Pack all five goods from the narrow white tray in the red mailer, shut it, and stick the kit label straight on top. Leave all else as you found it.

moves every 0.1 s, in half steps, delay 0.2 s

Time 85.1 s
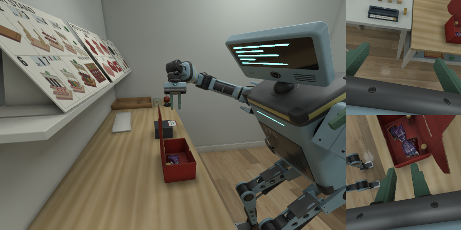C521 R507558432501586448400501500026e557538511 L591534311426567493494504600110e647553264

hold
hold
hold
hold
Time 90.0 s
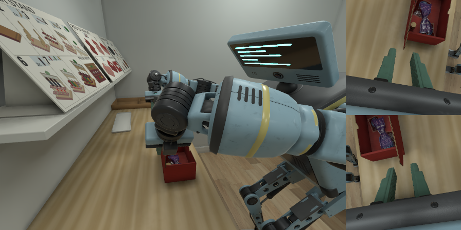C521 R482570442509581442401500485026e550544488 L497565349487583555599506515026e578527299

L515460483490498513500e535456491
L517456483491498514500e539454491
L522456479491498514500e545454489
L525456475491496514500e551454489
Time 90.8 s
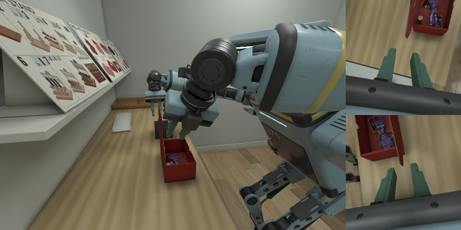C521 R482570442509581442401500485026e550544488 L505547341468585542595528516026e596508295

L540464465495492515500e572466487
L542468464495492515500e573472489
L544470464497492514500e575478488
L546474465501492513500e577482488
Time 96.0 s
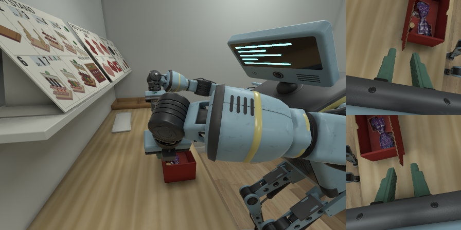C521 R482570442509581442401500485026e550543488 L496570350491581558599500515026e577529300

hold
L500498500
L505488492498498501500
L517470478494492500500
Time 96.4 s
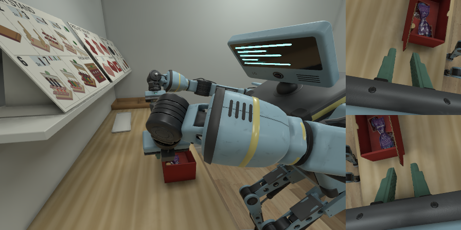C521 R482570442509581442401500485026e550544488 L496570350491581558599499516026e575533300

L531450462491484499500
L541436450489480498500
L547430443488478496500
L549430445486476497500
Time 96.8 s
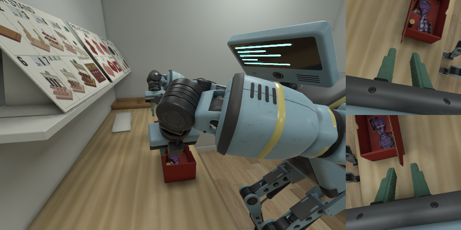C521 R482570442509581442401500485026e550544488 L500562344487583554597500524026e580528296

L550430446487476499500
L550430446489476500500e554470473
L551432448491478499500e551476476
L552434450491478499500e550476479
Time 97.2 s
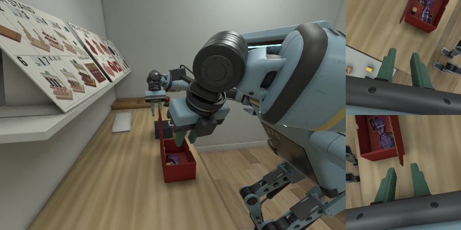C521 R482570442509581442401500485026e550544488 L511547333479588542591502540026e593518289

L556436451491478499500
L559438452492476501500
L562440450493476503500
L567442451495476504500
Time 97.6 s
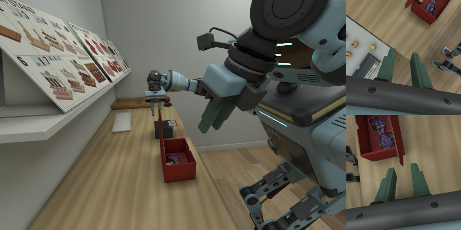C521 R482570442509581442401500485026e550543488 L523532322473591532583505555026e604513284

L570446454497478508500
L574452454497478510500
L582462456500478511500
L582470458503478514500e567540461
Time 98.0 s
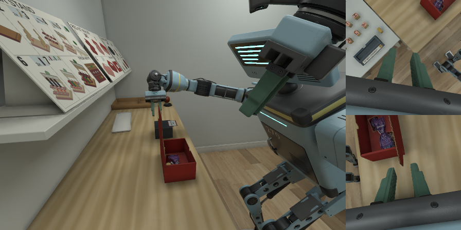C521 R482570442509581442401500485026e550543488 L537520312463590523572512569026e618511279

L586482461505480518500e563556458
L586494462505482519500e561570457
L586504467507486523500
L587516469507488525500
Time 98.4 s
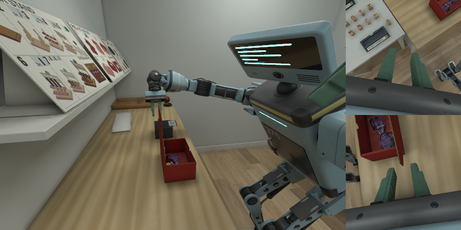C521 R482570442509581442401500485026e550544488 L556514303449584518558518580026e633519271

L585528469511488528500
L581538471511490528500
L577544472512494530500
L572550476512496530500
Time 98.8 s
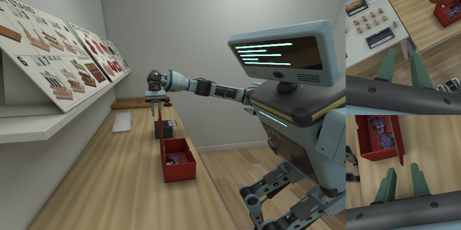C521 R482570442509581442401500485026e550543488 L574518296431570518545523586026e644541263

L568558476513496529500
L562564476514500531500e501646530
L552564480512502530500e516634541
L543560483510502526500e528618549
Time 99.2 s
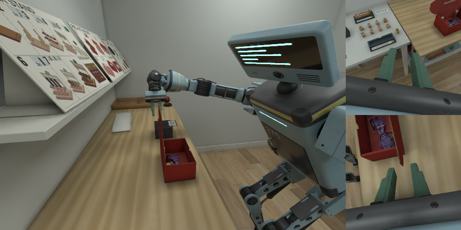C521 R482570442509581442401500485026e550543488 L590529291416550520536524590026e645573263

L532548488510502520500e529592549
L520536490508502514500e530566540
L510522494503502507500e523538526
L504510499e513514510
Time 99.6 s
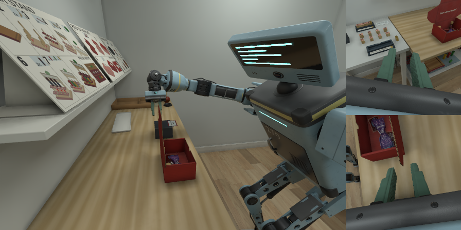C521 R482570442509581442401500485026e550543488 L599541288408532524532524592026e649599273

L500502500500500500500
hold
hold
L484516515504508505500e514520518
L468534527507516508500e517548538
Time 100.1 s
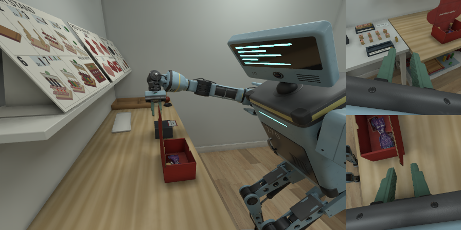C521 R482570442509581442401500485026e550544488 L599543287408530525532524592026e652604277

L453550540509522512500e502562551
L445556547509526513500e484568558
L440556551509530512500e475562559
L439552553508530510500e471550554
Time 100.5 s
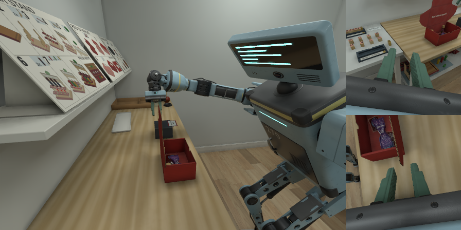C521 R482570442509581442401500485026e550543488 L593549292409524535540522589026e654612283

L440552555507530508500
L437550554504532505500
L434544556503532501500
L432538556499530498500
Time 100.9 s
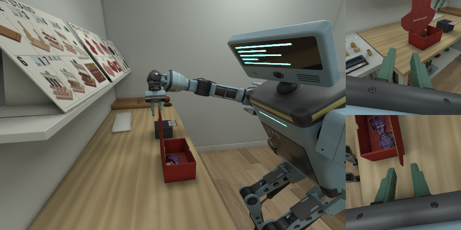C521 R482570442509581442401500485026e550543488 L580561304418514556557521579026e648624295

L429534555496530495500
L427528554493530492500
L426522552489528487500e435468465
L424516553484526487500
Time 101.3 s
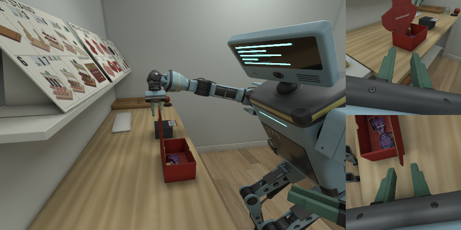C521 R482570442509581442401500485026e550543488 L565570316434514574575520563026e640625296

L421508550482522486500
L421502545480520482500
L420498544478518481500e401430472
L419494540474516482500e393430490
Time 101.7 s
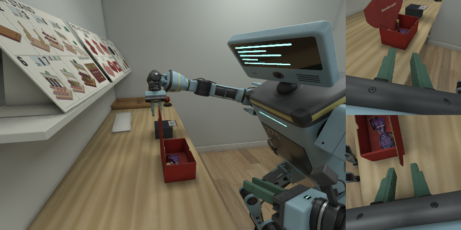C521 R482570442509581442401500485026e550543488 L549574328452527583588518545026e625617289

L416492539472512483500
L416488537472510483500
L415486535472508483500
L414484533470506484500
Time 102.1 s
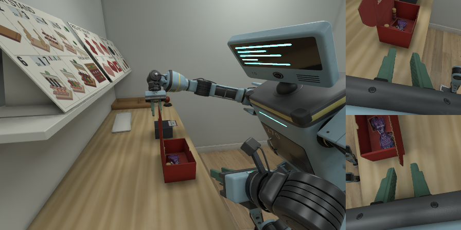C521 R482570442509581442401500485026e550544488 L531573337469547582595512529026e602601286

L415486531471506486500e411406543
L416486528472506487500e422402547
L421488524474504489500e435404549
L431492520477504490500e445412553
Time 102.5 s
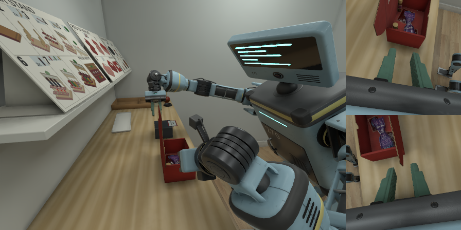C521 R482570442509581442401500485026e550543488 L513571345482566572598505520026e581583294

L449494511480502493500
L465496505488502496500
L481498501495500498500
hold
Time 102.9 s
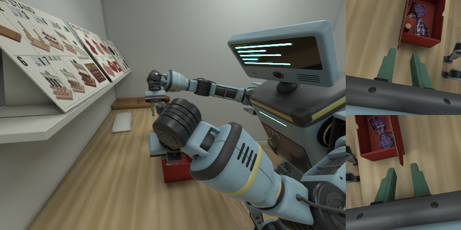C521 R482570442509581442401500485026e550543488 L498570350491579561599500515026e568565305

L499500498
hold
R501502497500500500497 L500504500500500500497
R503520486500500500497 L501522513
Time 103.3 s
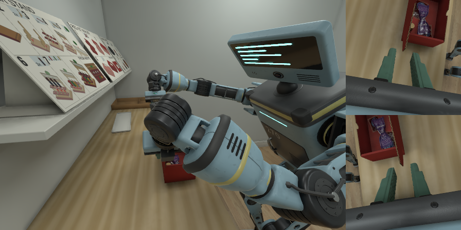C521 R482570442509581442401500485026e550543488 L496570350492581559599500515026e567563308

R506538472500500500496 L499542526500498500496
R507550463 L498552535
R505550464500500500497 L498552535500500500497
R506540470 L498542529
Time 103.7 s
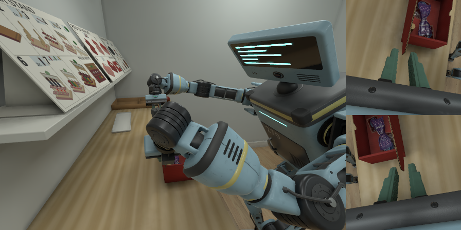C521 R483575438509581442401500485019e550546489 L496576354491581558599500516019e567566308

R505528479 L497530520
R503516490 L497514510
L499504503
L500500500
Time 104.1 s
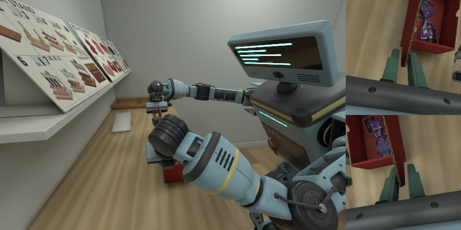C521 R484583432509581442401500485016e550551490 L495584360491581559599500515016e567572309

R500498500500500500497 L500500500500500500497
hold
R500500500500500500497 L500500500500500500497
hold
R500500500500500500497 L500500500500500500497
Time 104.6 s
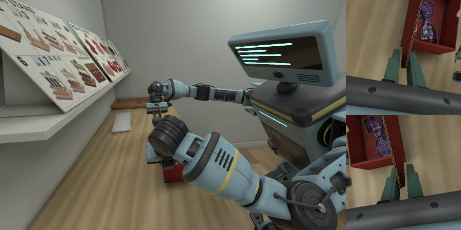C521 R484583432509581442401500485013e550551490 L495584360491581559599500515013e567572309

hold
R500500500500500500497 L500500500500500500497
hold
hold
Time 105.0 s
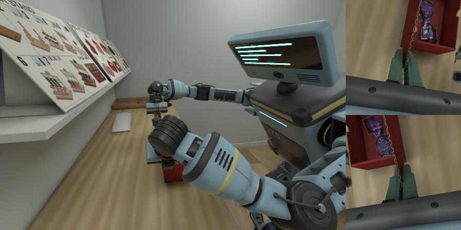C521 R484583432509581442401500485002e550551490 L495584360491581559599500515005e567572309

R500500500500500500506
hold
L500500500500500500506
hold
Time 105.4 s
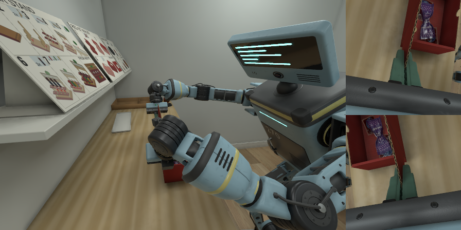C521 R484583432509581442401500485001e550551490 L495584360491581559599500515001e567572309

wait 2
R504500499500510500500 L504500500500490500500
R508500499500520500500 L510500503500480500500
R513500499500528500500 L513500506500470500500
R515500499500534500500 L516500507500466500500
R516500498500536500500 L516502507500464500500
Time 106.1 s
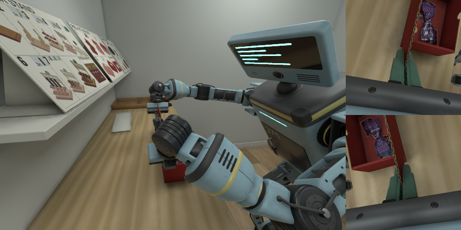C521 R485583432505581442400500492002e551552495 L496584360487581558597499523001e569574307

R516500498500536500500e523490549 L516502509500464500500
R516500496500538500500e523484543 L514502509500464500500
R515500494500538500500 L513502510499464498500
R515500494500536500500 L513502510499462498500
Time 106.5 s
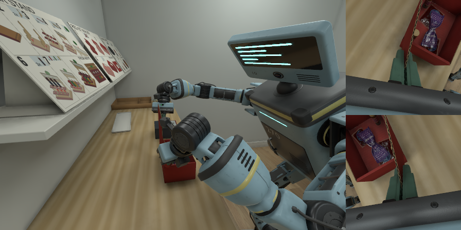C521 R488583432489581442402500519002e556551507 L500584361472580552588500548001e573579301

R514500492501536502500 L513504512499462498500
R514500492501536502500 L511502513499464498500
R513500491501536502500 L511504513499464498500
R513500491499536503500 L509504513500464500500
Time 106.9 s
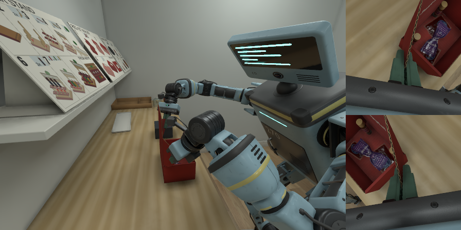C521 R492583431473581448411500545002e559548513 L502584363458580543571500570001e575581299

R513500489499536503500 L509504513498464501500
R511502489499536503500 L510504515498464501500e489508521
R510502487500536504500 L508506516501464502500
R512502487498536507500e494482485 L508506516501464502500
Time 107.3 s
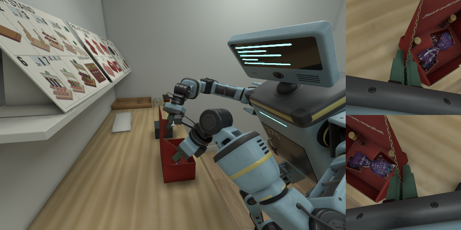C521 R495583429459580457427499568002e561545515 L505584366447580530549501587001e575582300

R512502487498536505500e492480479 L506506517501464502500
R509502486498536505500 L506506517501464504500e483492524
R509502486497536508500 L506506515501466504500e482482520
R507502484496534506500 L504506516501466504500e482474520
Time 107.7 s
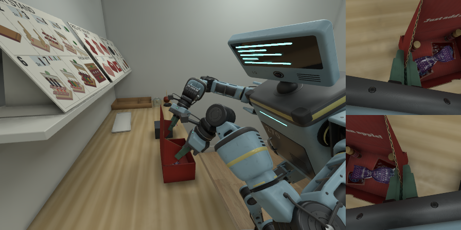C521 R498584426446578469448498585002e560541512 L506584370438577514524501597001e572583306

R507504484497534508500 L504506516502466506500e481472522
R509506486494532513500 L504510516502466510500e483474522
R510510487494528517500 L505512513501470515500e487478516
R510514492492520524500 L508518510498480522500e495488504
